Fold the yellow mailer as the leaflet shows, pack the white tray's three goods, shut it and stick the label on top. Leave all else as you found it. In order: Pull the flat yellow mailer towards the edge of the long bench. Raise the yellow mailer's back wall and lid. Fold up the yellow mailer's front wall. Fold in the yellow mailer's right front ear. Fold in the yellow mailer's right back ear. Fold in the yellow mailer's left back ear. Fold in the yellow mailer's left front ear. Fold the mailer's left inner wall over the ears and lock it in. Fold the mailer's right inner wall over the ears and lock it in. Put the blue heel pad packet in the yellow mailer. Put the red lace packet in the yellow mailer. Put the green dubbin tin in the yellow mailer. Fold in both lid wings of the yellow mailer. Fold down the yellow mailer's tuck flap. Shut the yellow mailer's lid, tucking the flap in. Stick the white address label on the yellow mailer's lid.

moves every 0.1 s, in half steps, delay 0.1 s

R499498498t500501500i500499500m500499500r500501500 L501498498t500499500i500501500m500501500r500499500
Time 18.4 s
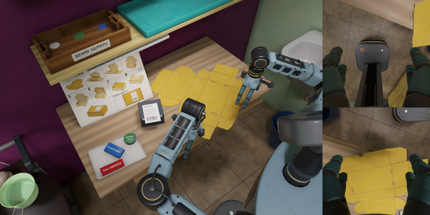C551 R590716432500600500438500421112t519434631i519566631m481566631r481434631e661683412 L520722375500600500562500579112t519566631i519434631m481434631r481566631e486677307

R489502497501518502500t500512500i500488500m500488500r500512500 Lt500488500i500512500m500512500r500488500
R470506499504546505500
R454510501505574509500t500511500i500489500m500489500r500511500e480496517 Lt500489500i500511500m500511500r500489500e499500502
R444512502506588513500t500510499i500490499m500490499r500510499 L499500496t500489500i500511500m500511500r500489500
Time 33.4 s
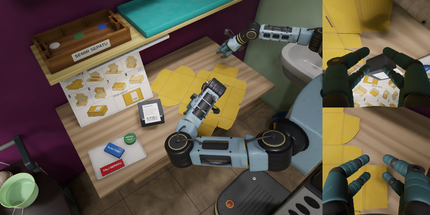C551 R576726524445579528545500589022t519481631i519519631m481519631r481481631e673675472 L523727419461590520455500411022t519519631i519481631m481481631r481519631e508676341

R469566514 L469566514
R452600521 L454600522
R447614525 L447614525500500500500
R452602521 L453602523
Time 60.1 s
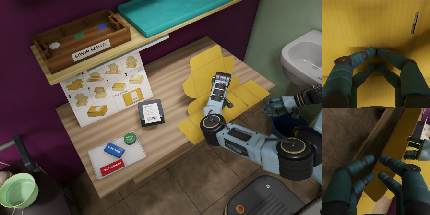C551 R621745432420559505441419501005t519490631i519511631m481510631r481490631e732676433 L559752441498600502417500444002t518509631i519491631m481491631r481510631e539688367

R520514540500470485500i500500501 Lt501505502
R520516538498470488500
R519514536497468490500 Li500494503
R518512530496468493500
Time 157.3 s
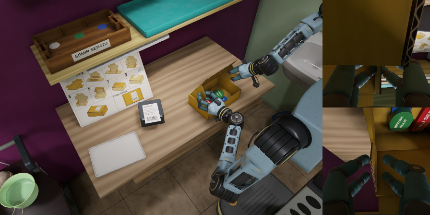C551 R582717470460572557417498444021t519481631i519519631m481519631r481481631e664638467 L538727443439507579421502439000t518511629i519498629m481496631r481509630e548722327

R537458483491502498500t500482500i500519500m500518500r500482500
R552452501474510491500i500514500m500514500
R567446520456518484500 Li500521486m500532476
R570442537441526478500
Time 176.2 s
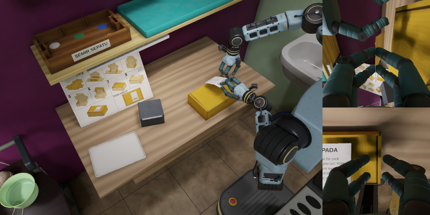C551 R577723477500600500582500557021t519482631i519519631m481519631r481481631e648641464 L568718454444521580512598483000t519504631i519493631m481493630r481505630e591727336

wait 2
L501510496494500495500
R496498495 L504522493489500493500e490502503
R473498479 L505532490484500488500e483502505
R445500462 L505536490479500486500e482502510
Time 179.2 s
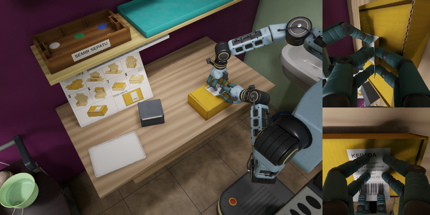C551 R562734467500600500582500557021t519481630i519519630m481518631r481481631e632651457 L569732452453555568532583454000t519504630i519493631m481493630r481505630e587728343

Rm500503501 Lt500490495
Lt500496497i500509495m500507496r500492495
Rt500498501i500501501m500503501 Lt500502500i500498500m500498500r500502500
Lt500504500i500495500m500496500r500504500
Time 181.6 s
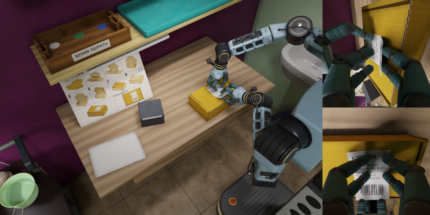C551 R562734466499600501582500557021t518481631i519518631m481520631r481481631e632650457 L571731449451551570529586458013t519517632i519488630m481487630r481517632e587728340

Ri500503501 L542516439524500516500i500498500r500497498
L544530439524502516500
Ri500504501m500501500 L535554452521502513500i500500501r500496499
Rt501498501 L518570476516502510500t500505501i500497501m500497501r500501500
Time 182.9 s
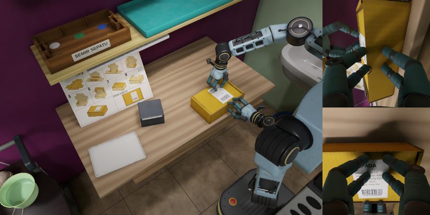C551 R562734466499600501582500557022t519480631i519519631m481519631r481481631e632651457 L578742438446530579517595476025t519518632i519477632m481480632r481517631e583728323

R499504502 Li500513497
Rt500500501m500500501 Li500513497m500505499
Rt500501500m500499500 L499506502
R502508501498500499500i500502501 L495514506i500513496
R504516501497500497500 L492522509496500499500i500514496
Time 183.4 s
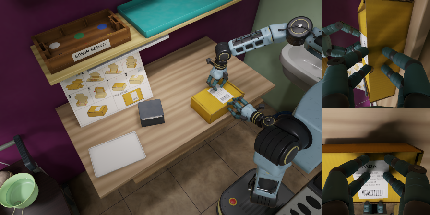C551 R561734467499600502582500557025t518480632i519522632m481520632r481481631e632651457 L578741438446529579517596476021t519518632i519480632m481483631r481517631e583728323

R506518500i500500501m500498499 L490528514
Rt500500499m500499500 L484532522i500516495
Ri500500501 L482530522m500506499
Ri500500501 L482528522i500520494m500508498
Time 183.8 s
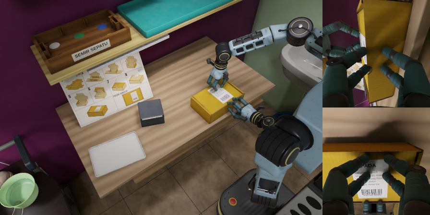C551 R562734467499600502582500557024t519480631i519520631m481519631r481481631e632651457 L578742439446529579517596477024t519517631i519476632m481479632r481514630e583728324

R500518500495502497500i500501500 Li500518495m500506499r500504502
Rt500501500i500501500 Lt500497499i500513496m500508498r500499500
Ri500501500 Lt500494498i500516495m500513496r500494498
Ri500500501m500501500 Lt500492497i500521493m500518494r500490496
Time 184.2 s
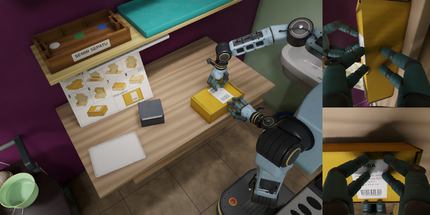C551 R562734467499600502582500557023t519480631i519520631m481519631r481481631e632652457 L578742439446529579517596476025t519515630i519474632m481477631r481513629e583728324

L485518519t500490497i500527491m500524493r500486495
L489506512497498497500t500490497m500525493
L493496504
Ri500499501r500500501 L499486496498498499500t500492497m500523493r500493497
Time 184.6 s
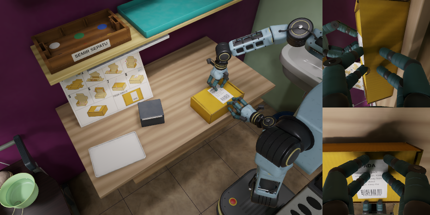C551 R562734467499600502582500557023t519481631i519520631m481519631r481481631e632652457 L578743439445529578517596476022t519512629i519473632m481477630r481506627e583728324

R500514500 L503482491t500494498i500522492m500518494r500499500
R500510500t500500501 L511488482t500499500i500514495m500510497r500506503
R502504499 L514498477t500504502i500508497m500501500r500508504
R503496495498498499500 L513516479t500510504i500498501m500493503r500514505
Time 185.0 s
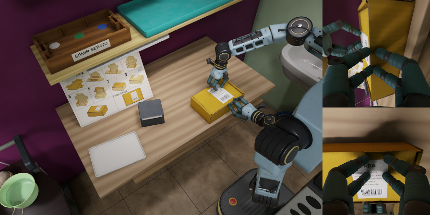C551 R562734467500600501582500557023t518481631i519520631m481519631r481481631e632651457 L579740438445530578518595475006t519506627i519484630m481490628r481503626e584728323

R503492491498496499500i500498500 L507528489t500509503i500495503r500512504
R507492483 L501530498
R507492483r500500499 L500520500
Rt500500499
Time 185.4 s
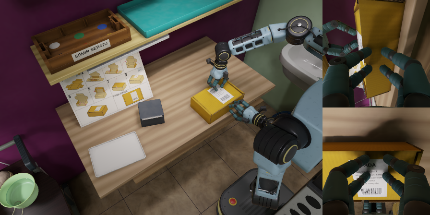C551 R562733465500600500581500558022t518481632i519519632m481519631r481481632e633649458 L580744436445531577518595475017t519516631i519483631m481484631r481516631e584728321

Ri500500499
hold
Ri500501500
R503500495 L500504500
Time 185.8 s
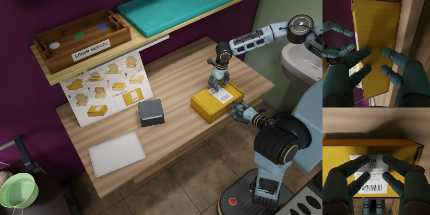C551 R563733465500600500581500558021t519481631i519518631m481519631r481481631e633649458 L580744436445531578518595475018t519517631i519483631m481483631r481517631e584727321

R503502491 L501508502
R504506493 L499508502
R503512495
R501512498
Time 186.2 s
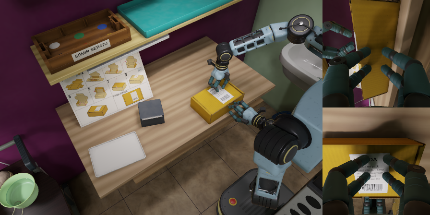C551 R563733464500600500581500558022t519481631i519519631m481519631r481481631e633649458 L580745436445531578518595475017t519517631i519483631m481483631r481517631e584728322

R501508498
hold
hold
hold
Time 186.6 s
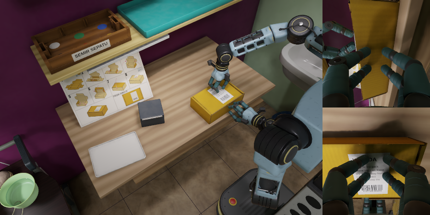C551 R563734464500600500582500558022t519481631i519519631m481519631r481481631e633650458 L580745436445531578518595475017t519517631i519483631m481483631r481517631e584728322

hold
Li500500499
L501502502
Rt500500501
hold
L500500500i500500501
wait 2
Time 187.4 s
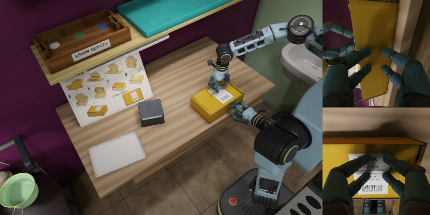C551 R563734464500600500581500558022t519481631i519519631m481519631r481481631e633649458 L580746436445531578518595475017t519517631i519484631m481483631r481517631e584728322

R503506495505500503500
R505506490508500506500 Li500499500
R513506479
R520506469
R526506463t500499500
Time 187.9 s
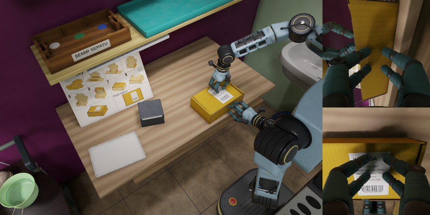C551 R564734462497600504581500558021t519482631i519519631m481519631r481481631e635647459 L580746436445531578518595475017t519517631i519483631m481483631r481517631e584728322

R531506457m500500501r500500501
R534506454t500499500
R532506455500500500500t500499500m500501501r500499501e511478501
R524500463 Li500498501m500499501
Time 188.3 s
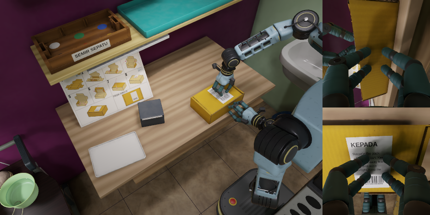C551 R568734457497600504581500558022t519481631i519519631m481518631r481482631e637645459 L580746436445531578518595475017t519517631i519483631m481483631r481517631e584728322

R513494475
R491486497t500501500m500502501r500498501
R468480518
R448480537
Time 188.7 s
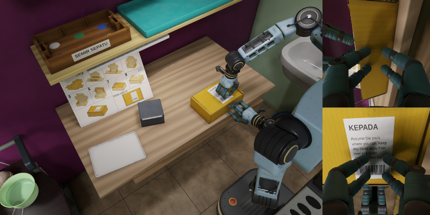C551 R570734452497600504581500558023t519480631i519519631m481519631r481481631e638642459 L580746437445531578518595475018t519517631i519483631m481483631r481517631e584727322

R439488546r500500499
R449502538
R464514526
R483520512m500500499
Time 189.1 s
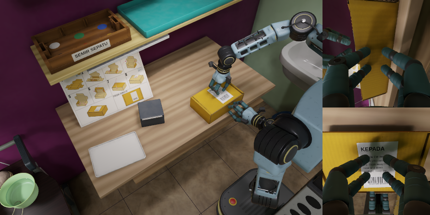C551 R561731459497600504581500558022t519481631i519519631m481519632r481481631e633646457 L580746437445531578518595475018t519517631i519483631m481483631r481517631e584727322

R495518504
R504512493
R513506481 Li500500501
R522506470e509480502 Li500501500
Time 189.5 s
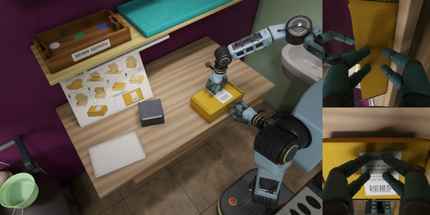C551 R559734460497600504581500558021t519482631i519519631m481519631r481481631e632649457 L580746436445531578518595475018t519517631i519482631m481483632r481517631e584727322

R528506460t500499500m500500501r500500501 Lm500500499
R532506455
R534506454 Li500500499
R533506457r500499501
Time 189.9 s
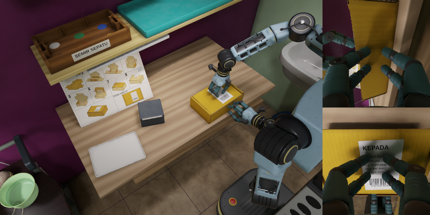C551 R563734455497600504581500558022t519481631i519519631m481518630r481482631e633646457 L580746437445531578518595475018t519517631i519483631m481483631r481517631e584728322

R530506460
R522506470m500502501r500498501
Rm500503501
Rr500497501
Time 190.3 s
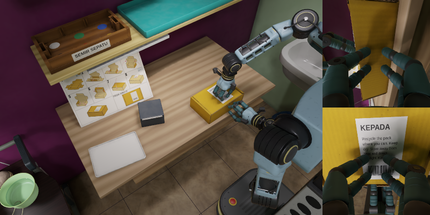C551 R567734449497600504581500558022t519481631i519519631m481518631r481482631e635643457 L580746437445531578518595475018t519517631i519483631m481483631r481517631e584728322

hold
Rm500503502
Rm500504502r500497501
R503496497500496500500
R503480497500492500500r500497501
R504458499499486498500m500505501r500497501 L507498488
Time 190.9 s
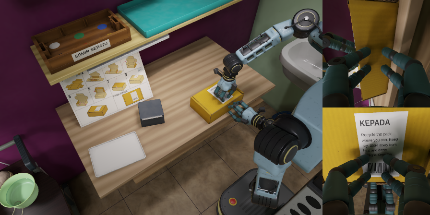C551 R568734448497600504581500559022t519481631i519519631m481518631r481481631e636642458 L580746437445531578518595475018t519517631i519483631m481483631r481517631e584728322

R507434502499480498500m500501500r500500499 L521496464
R524426509499474498500t500489500i500511500m500510499r500490499 L519492444t500511500i500489500m500489500r500511500
R548430521499468498500t500486500i500514500m500512499r500488499e558464518 L498484432
R576440536499464496500e581464526 L469476426
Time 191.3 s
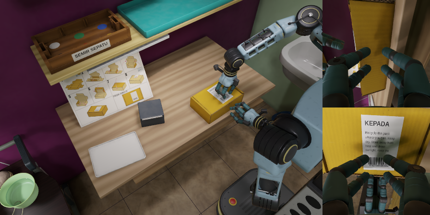C551 R570725449497600503574500568032t519476631i519523631m481525632r481476631e641637459 L582745431445531578518595475027t519522631i519479631m481478631r481521631e583726316

R598446548497460497500e603470529 L445468421m500496500
R611452554496460495500r500497500e616478530 L437466423r500502500
R616454557496460495500e622486524 L442468432
R605460550496464495500e610492517 L458476452
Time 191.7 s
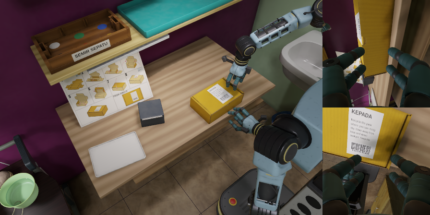C551 R585716457498600502557500582050t519467631i519533631m481533631r481468631e659633464 L574740419445531578518595475039t519528631i519472631m481472631r481528631e575722303

R588468542497470497500 L475486474
R561478529499478496500 L490494488
R534488517
hold
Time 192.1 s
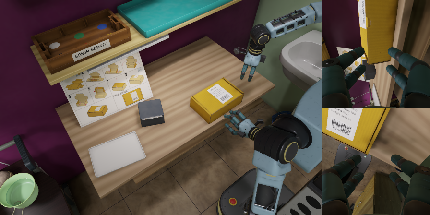C551 R597711463499600500544501590050t519467631i519533631m481533631r481467631e671633465 L570738414445531578518595475039t519528631i519472631m481472631r481528631e572720300

hold
hold
hold
hold
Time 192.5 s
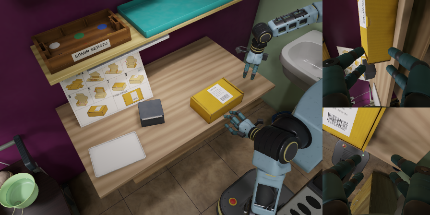C551 R599710464500600500542500591050t519467631i519533631m481533631r481467631e672633465 L570738414445531578518595475039t519528631i519472631m481472631r481528631e572720300

hold
hold
hold
hold
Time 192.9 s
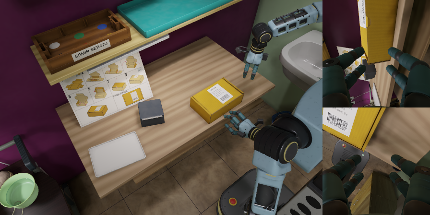C551 R599710464500600500542500591050t519467631i519533631m481533631r481467631e672633465 L570738414445531577518595475039t519528631i519472631m481472631r481528631e572720300

hold
hold
hold
hold
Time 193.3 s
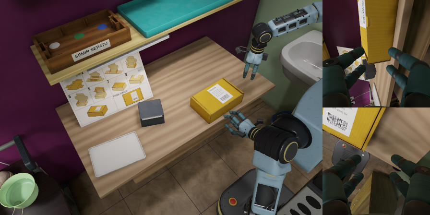C551 R599710464500600500542500591050t519467631i519533631m481533631r481467631e672633465 L570738414445531577518595475039t519528631i519472631m481472631r481528631e572720300

done
